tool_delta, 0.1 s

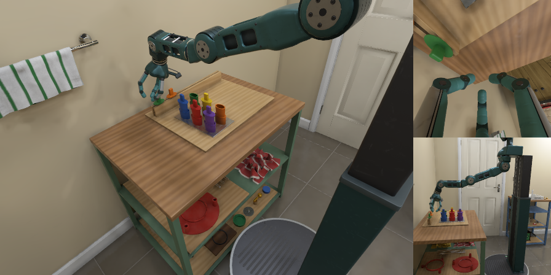R -277 518 906, -41 87 -26, -17 -35 -92, 31, tips 0 -24 152, 20 12 152, -21 12 152. Base. Camera 679, -4 65 76, 100 6 0

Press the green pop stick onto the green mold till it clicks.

R495488490507504482501t500501500i501500500m501500499 B500500500
